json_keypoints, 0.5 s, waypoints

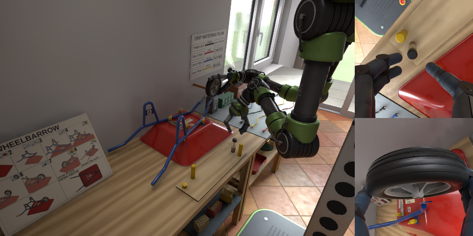R 627 -144 249, 73 51 -46, -3 -65 -76, 126, tips 0 -70 145, 12 77 145, -12 75 146. L 358 57 140, 0 0 -100, 76 64 0, 36, tips 0 27 145, 12 -26 147, -12 -26 146. Base. Camera -59 967 730, 58 -66 -48, -75 -66 1
{"right": {"points": [539.1, -205.0, 304.2, 629.0, -97.0, 305.0, 624.5, -191.2, 193.4], "thumb": [0.0, -69.7, 145.3], "index": [11.5, 76.8, 144.6], "middle": [-11.5, 75.5, 145.6]}, "left": {"points": [358.2, 56.6, 260.3, 379.5, 74.6, 140.3, 336.7, 38.6, 140.3], "thumb": [0.0, 27.1, 145.2], "index": [11.5, -25.9, 146.6], "middle": [-11.5, -25.9, 146.5]}, "base": [0.0, 0.0, 0.000]}

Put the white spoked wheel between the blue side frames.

{"right": {"points": [538.0, -179.0, 278.1, 630.1, -77.3, 274.5, 624.3, -163.0, 172.5], "thumb": [0.0, -44.6, 149.9], "index": [11.5, 53.9, 151.5], "middle": [-11.5, 53.5, 151.6]}, "left": {"points": [358.1, 56.6, 260.3, 379.4, 74.7, 140.3, 336.7, 38.7, 140.3], "thumb": [0.0, 27.2, 145.1], "index": [11.5, -25.5, 146.6], "middle": [-11.5, -26.0, 146.4]}, "base": [0.0, 0.2, 0.000]}
